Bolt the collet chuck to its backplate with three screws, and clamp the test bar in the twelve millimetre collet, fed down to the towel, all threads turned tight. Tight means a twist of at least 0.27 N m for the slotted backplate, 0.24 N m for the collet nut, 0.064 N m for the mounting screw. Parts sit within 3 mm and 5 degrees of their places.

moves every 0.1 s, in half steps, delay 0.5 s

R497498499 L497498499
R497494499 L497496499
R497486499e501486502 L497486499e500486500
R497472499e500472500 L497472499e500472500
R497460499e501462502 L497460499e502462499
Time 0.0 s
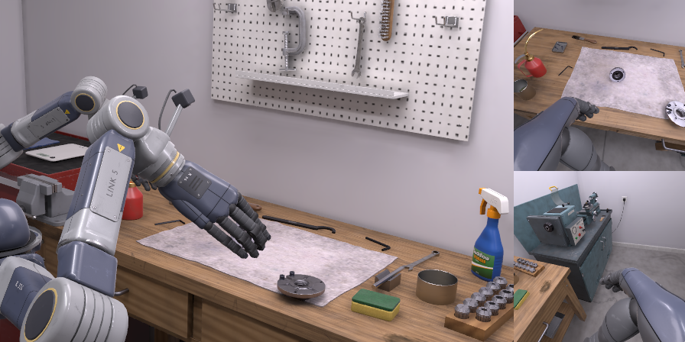C514 R494589496529577557582511443096t515488623i521606624m504606625r487607622l472604602e453594420 L443609623547580463484467407096t515512623i521394624m504394625r487393622l472396602e349597638

R497454499e503458503 L497454499e504460498
R497454499e503458503 L498452501e504458498
R497460499e503462501 L498460501e502462499
R497462499e503462501 L497464499e500466500
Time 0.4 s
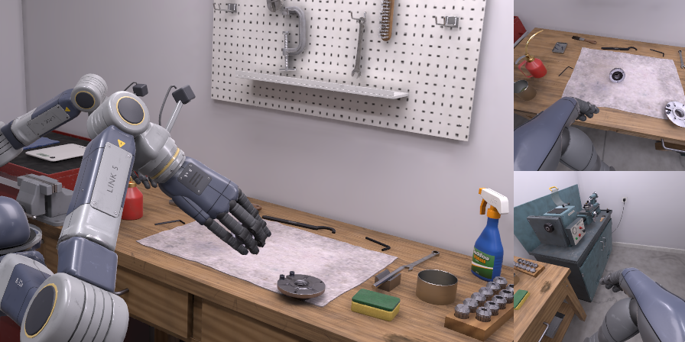C514 R494586496529577557582511443096t515488623i521606624m504606625r487607622l472604602e453592420 L443607623547580463484467407096t515512623i521394624m504394625r487393622l472396602e349596638

R498458501e501458502 L497458499e500460500
R496464500e500462500 L497462499e500464500
R496462500e500462500 L497462499e500464500
R497462499e503462501 L497462499e500464500
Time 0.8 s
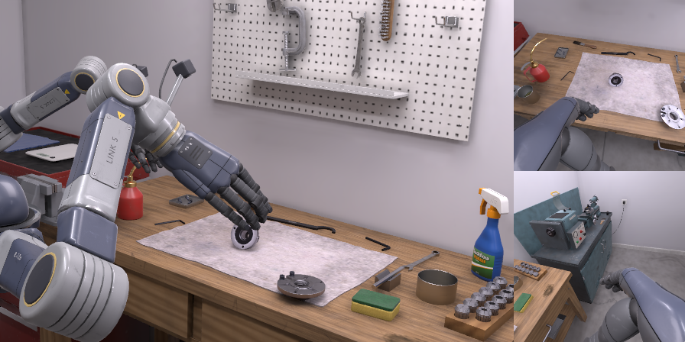C514 R494577495529577557582511443096t515488623i521606624m504606625r487607622l472604602e453583420 L443597623547580463484467407096t515512623i521394624m504394625r487393622l472396602e350587638

R497460499e503462501 L498460501e500462500
R497462499e500462500 L497462499e500464500
R497462499e500464500 L497464499e500466500
R497464499e503466501 L497466499e500468500
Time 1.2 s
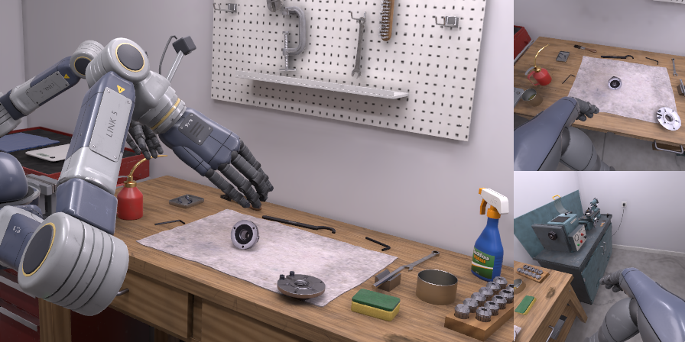C514 R494568496529577557582511443096t515488623i521606624m504606625r487607622l472604602e453575420 L443589623547580463484467407096t515512623i521394624m504394625r487393622l472396602e350578638

R497464499e503466501 L497464499e500466500
R497470499e502468499 L497470499e500470500
R497482499e499478498 L496482500e499480503
hold
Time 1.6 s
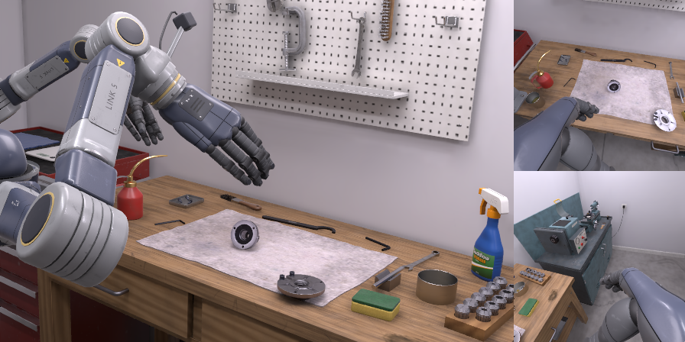C514 R494560496529577557582511443096t515488623i521606624m504606625r487607622l472604602e453566420 L443580623547580463484467407096t515512623i521394624m504394625r487393622l472396602e350570638

hold
hold
hold
hold
